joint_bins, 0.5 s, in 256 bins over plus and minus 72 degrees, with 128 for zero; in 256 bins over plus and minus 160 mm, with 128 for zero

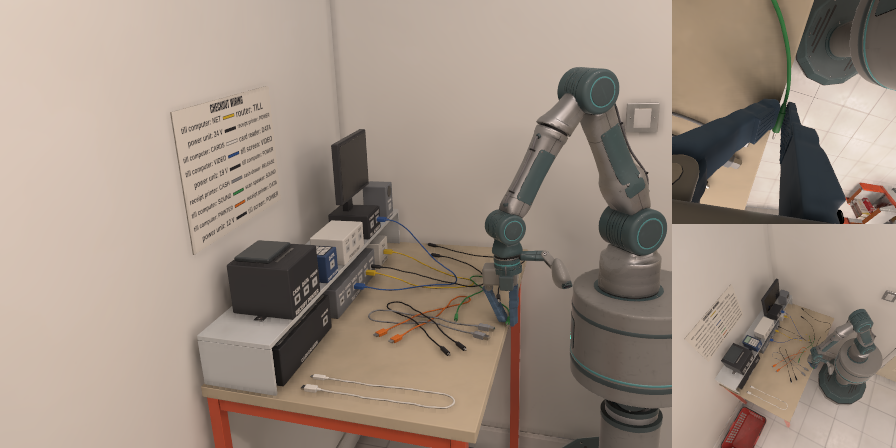R joints -47 18 131 3 34 -53, 283 283 830, -6 -1 -100, -99 -13 6, 7. Torso joints 79. Base. Camera -48 1744 1594, 46 -83 -31, -88 -46 -8

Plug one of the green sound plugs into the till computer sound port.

122 125 132 131 125 152 0 128 128 128 128
